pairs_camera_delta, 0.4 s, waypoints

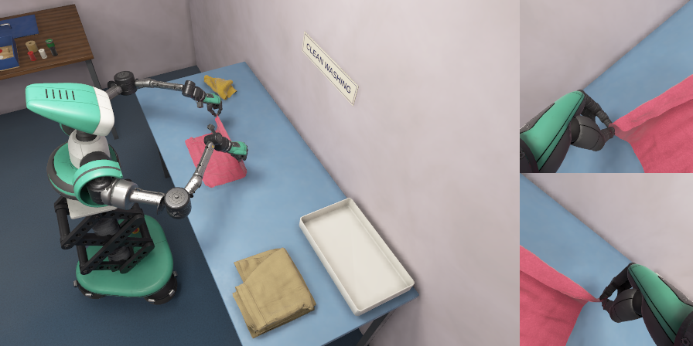R -93 -66 1835, 6 61 79, 92 -34 20, 0, tips 10 45 121, 17 50 124, 6 45 63, -10 43 56, -22 42 51. L -222 -303 2026, 6 61 79, -92 35 -20, 0, tips 16 -39 123, 17 -53 124, 7 -45 62, -10 -43 56, -22 -42 51. Base. Camera 2320, 2 -63 -77

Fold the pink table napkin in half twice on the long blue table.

R: position x=-33 y=+15 z=-3 rotation rx=+2.9 ry=+4.9 rz=-3.7 thumb thumb_x=+9 thumb_y=+26 thumb_z=-13 index index_x=+5 index_y=-27 index_z=-17 middle middle_x=+0 middle_y=+0 middle_z=+0 ring ring_x=+0 ring_y=+0 ring_z=+0 little little_x=+0 little_y=+0 little_z=+0 | L: position x=-34 y=+16 z=-3 rotation rx=+2.5 ry=+4.9 rz=-3.6 thumb thumb_x=+4 thumb_y=-31 thumb_z=-16 index index_x=+6 index_y=+27 index_z=-15 middle middle_x=+0 middle_y=+0 middle_z=+0 ring ring_x=+0 ring_y=+0 ring_z=+0 little little_x=+0 little_y=+0 little_z=+0 | base forward=+0 left=+0 turn_left=+0.0
